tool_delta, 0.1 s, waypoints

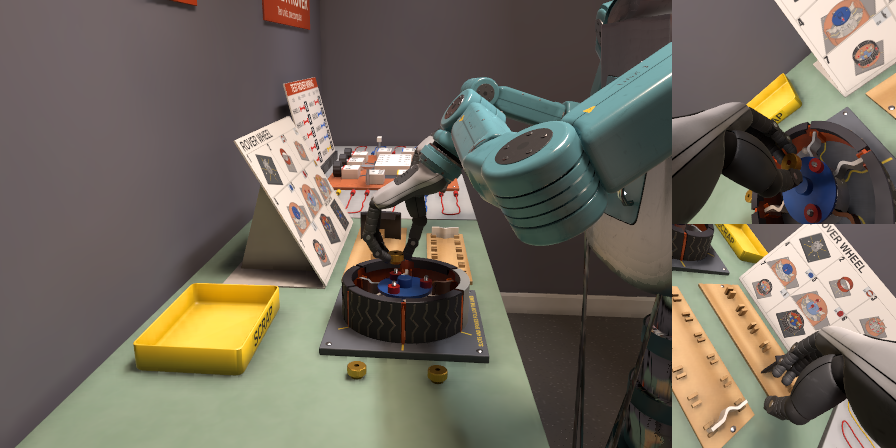R 206 279 1246, 0 100 0, -98 0 -21, 24, tips 15 27 124, 24 66 125, 6 66 125. L 85 286 843, 0 100 0, 100 0 1, 16, tips 14 -31 124, 24 -62 125, 6 -62 125. Base. Camera 387, -1 27 96, 100 2 0

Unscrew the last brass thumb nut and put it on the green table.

R501501500500500500501t500500500i500500500m500500500 L440489500500500530486t502480494i498510497m500509496 B500500500
